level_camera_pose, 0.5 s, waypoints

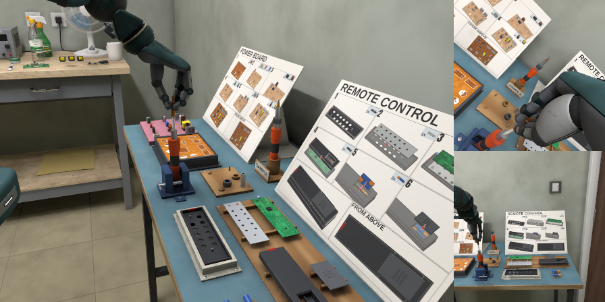R -113 215 746, 1 100 1, 94 -2 34, 0, tips 16 39 124, 24 52 126, 6 53 125. Base. Camera 431, 1 40 92, 100 -2 0
R472554436501600501594498534000t500500500i500500500m500500500 B500500500

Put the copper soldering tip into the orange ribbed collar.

R472556436508599507595490529000t501505498i499497499m500498499
